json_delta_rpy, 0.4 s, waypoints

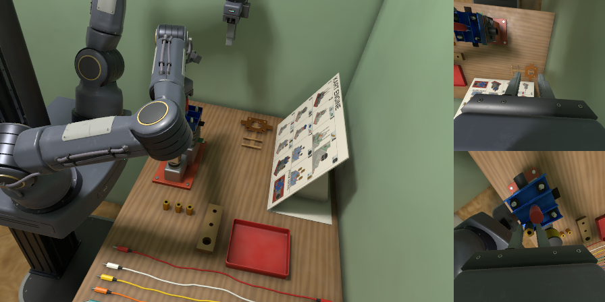R 301 139 1018, 0 0 -100, 90 -43 0, 26. L 416 380 1158, 0 0 -100, 0 100 0, 36. Base. Camera 543 -636 1623, -7 73 -68, 98 18 10

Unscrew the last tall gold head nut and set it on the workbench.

{"right": {"position": {"x": 0.6, "y": 0.4, "z": 0.2}, "rotation": {"roll": -0.2, "pitch": 0.0, "yaw": -50.5}}, "left": {"position": {"x": 0.0, "y": -0.1, "z": 0.0}, "rotation": {"roll": 0.0, "pitch": 0.1, "yaw": 0.0}}, "base": {"forward": 0.1, "left": -0.1, "turn_left": 0.0}}
